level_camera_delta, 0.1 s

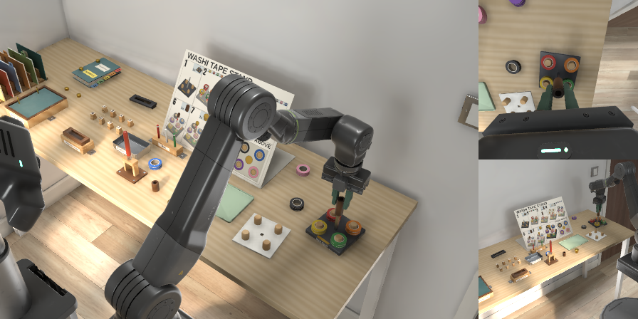R 276 1004 983, 0 100 0, 84 0 -54, 21. Base. Camera 1126, 1 66 75, 100 -1 0

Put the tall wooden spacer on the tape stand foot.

R500534500500500500494 B500500500
